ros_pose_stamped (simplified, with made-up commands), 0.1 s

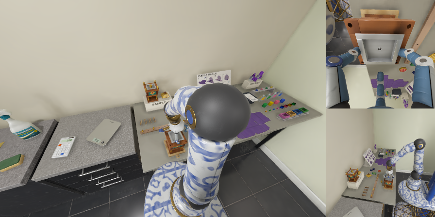R 357 -73 160, 1 -27 -96, 88 -45 13, 85, tips 0 -56 146, 44 27 147, -38 22 147. Base. Camera 19 129 760, 68 -19 -70, -27 -96 0
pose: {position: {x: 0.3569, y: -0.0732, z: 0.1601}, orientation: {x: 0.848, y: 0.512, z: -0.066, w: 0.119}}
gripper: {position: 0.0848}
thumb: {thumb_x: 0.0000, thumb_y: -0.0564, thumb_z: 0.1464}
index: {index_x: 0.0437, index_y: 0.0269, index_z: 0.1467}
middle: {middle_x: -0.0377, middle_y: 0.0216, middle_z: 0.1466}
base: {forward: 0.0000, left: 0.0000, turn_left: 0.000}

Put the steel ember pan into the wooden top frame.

pose: {position: {x: 0.3557, y: -0.0739, z: 0.1579}, orientation: {x: 0.848, y: 0.512, z: -0.066, w: 0.119}}
gripper: {position: 0.0700}
thumb: {thumb_x: 0.0000, thumb_y: -0.0544, thumb_z: 0.1464}
index: {index_x: 0.0422, index_y: 0.0244, index_z: 0.1467}
middle: {middle_x: -0.0374, middle_y: 0.0214, middle_z: 0.1466}
